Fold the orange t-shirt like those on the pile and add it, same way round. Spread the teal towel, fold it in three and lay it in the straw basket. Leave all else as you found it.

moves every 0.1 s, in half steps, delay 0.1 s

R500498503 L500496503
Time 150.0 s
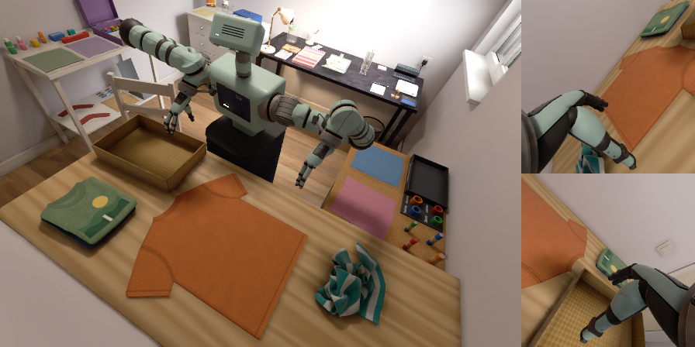C548 R447643427500600500441500419080t513490603i518589604m503590605e398593487 L554637376500600500559500581081t513510603i518411604m503411605e613638430

B500504501
B501513504
B503526507
B504538511
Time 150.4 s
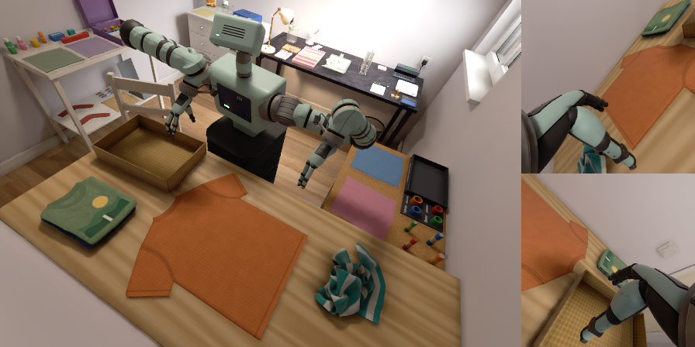C548 R451643423501600500442500418080t513490603i518589604m503590605e403593481 L558636374501600500558500582081t513510603i518411604m503411605e619638428

B504548514
B504555516
B505559517
B505561518
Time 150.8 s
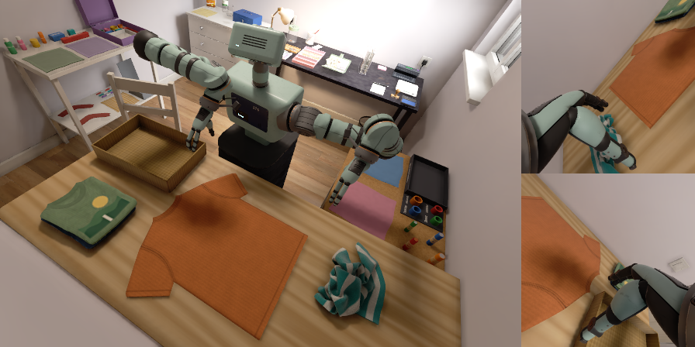C548 R472643406500600500446500416080t513490603i518589604m503590605e417593467 L581637361500600500555500584081t513510603i518411604m503411605e634638421

B505559517
B505555516
B504548514
R495496506 B503538511
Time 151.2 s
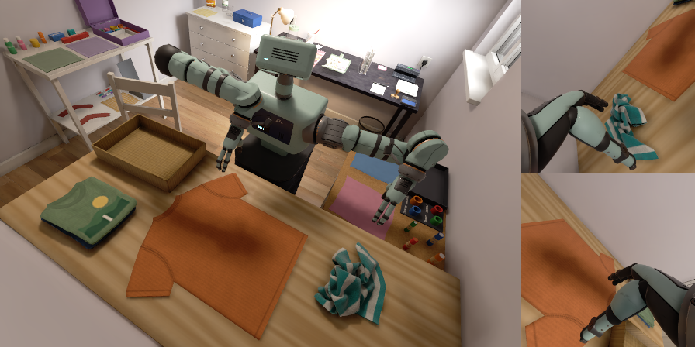C548 R497643388500600501450500413080t513490603i518589604m503590605e439593445 L609637349500600500550500587081t513510603i518411604m503411605e659637411

B502527508
B501514504
hold
hold
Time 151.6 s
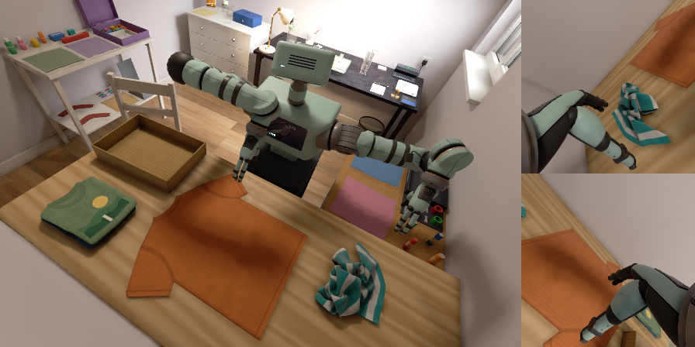C548 R507643382500600500452500412080t513490603i518589604m503590605e450593436 L619637345500600500548500587081t513510603i518411604m503411605e671637406

hold
hold
hold
hold
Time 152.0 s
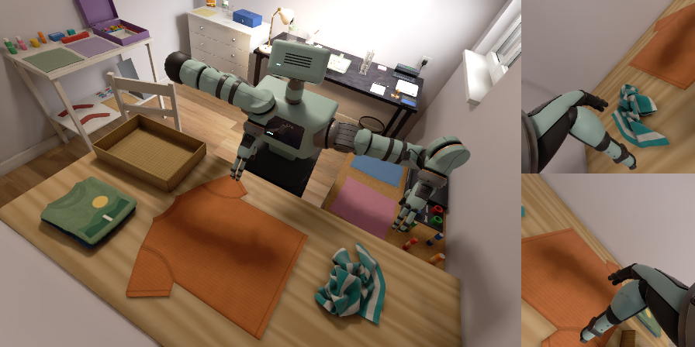C548 R507643382500600500452500412080t513490603i518589604m503590605e450593436 L619637345500600500548500588081t513510603i518411604m503411605e671638406

hold
hold
R493500511500506500500t500501500 L483500508500506500500t500499500
R492506516500514500500t500502501i500498501m500497500 L469508509500514500500t500498501i500502501m500503500
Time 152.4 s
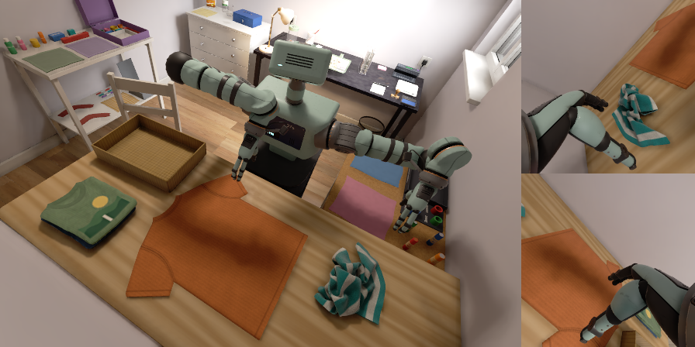C548 R506643382500600500451500413080t513490603i518589604m503590605e450593436 L618637345500600500549500587081t513510603i518411604m503411605e671637406

R492512522500524500500t500507502i500496501 L456518512500524500500t500493502i500504501
R488516527500530500500t500503501i500498501 L445522515500530500500t500497501i500502501
R488516530500532500500t500504501i500498500 L441524515500532500500t500496501i500502500
R488518530500532500500t500508501i500496501m500498500 L439524517498532501500t500492501i500504501m500502500
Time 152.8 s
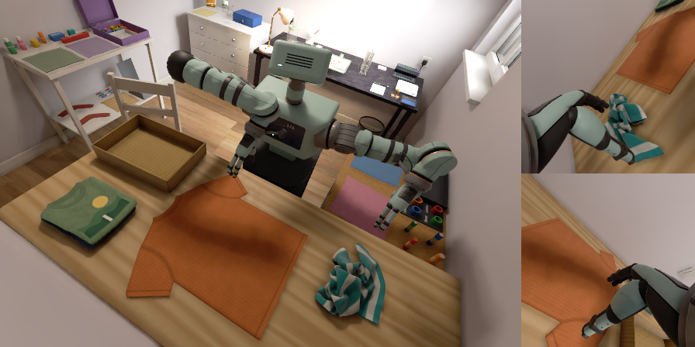C548 R504647388500600500433500426079t513494605i518586605m503587605e452592436 L606643347501600500567499574079t513506605i518414605m503413605e670638403

R486520528500532500500t500501500i500497500m500499500 L442526517498532501500t500499500i500503500m500501500
R488522527500532500500t500509501i500493501m500496500 L445528515500532500500t500491501i500507501m500504500
R490524526500532500500t500498499i500499500m500498500 L447528513501532502500t500502499i500501500m500502500
R490524526500530500500t500501499i500497500m500495500 L450530514501532502500t500499499i500503500m500505500
